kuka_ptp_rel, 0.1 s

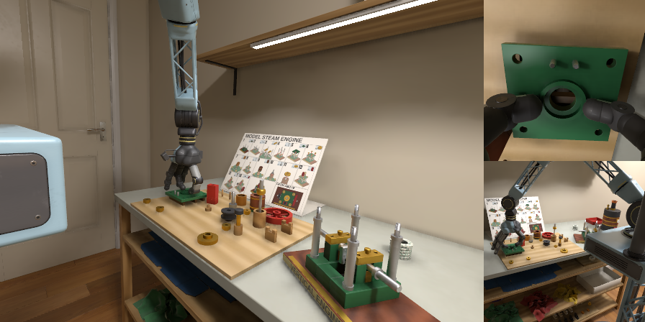R joints -23 50 15 98 -21 35 -37, 637 382 844, 0 -1 -100, 6 100 -1, 40, tips 0 -35 159, 30 102 173, 0 29 161, -30 102 173. Torso joints 546. Camera 132 -349 1096, 73 66 -15, 68 -74 5

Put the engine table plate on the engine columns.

PTP_REL {A1 0.12, A2 -0.39, A3 0.14, A4 0.10, A5 0.10, A6 0.29, A7 -0.09}
GRIP(25.8)
SET_index({index_x 0.0, index_y -1.3, index_z 0.6})
SET_middle({middle_x 0.0, middle_y -1.4, middle_z -0.9})
